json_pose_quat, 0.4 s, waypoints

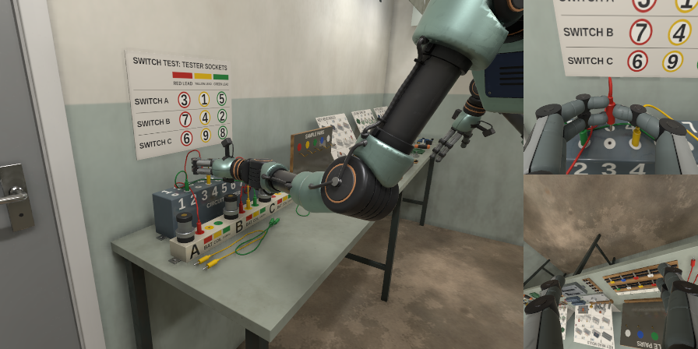R 429 -293 223, 42 -15 -89, -6 98 -19, 126, tips 0 -75 146, 12 74 147, -12 74 147. L 655 510 204, 86 51 -2, 51 -86 -4, 4, tips 0 11 129, 12 -10 131, -12 -10 130. Base. Camera -226 696 420, 88 -39 -28, -41 -91 1
{"right": {"position": [0.429, -0.293, 0.223], "rotation": [0.212, -0.048, 0.972, -0.089], "gripper": 0.126, "thumb": [0.000, -0.075, 0.146], "index": [0.012, 0.074, 0.147], "middle": [-0.012, 0.074, 0.147]}, "left": {"position": [0.655, 0.510, 0.204], "rotation": [0.198, -0.694, -0.175, -0.670], "gripper": 0.004, "thumb": [0.000, 0.011, 0.129], "index": [0.012, -0.010, 0.131], "middle": [-0.012, -0.010, 0.130]}, "base": [0.000, 0.000, 0.000]}

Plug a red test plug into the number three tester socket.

{"right": {"position": [0.428, -0.293, 0.223]}, "left": {"position": [0.667, 0.518, 0.172], "rotation": [0.197, -0.694, -0.177, -0.669], "gripper": 0.000, "thumb": [0.000, -0.003, 0.120], "index": [0.012, 0.004, 0.122], "middle": [-0.012, 0.001, 0.123]}}
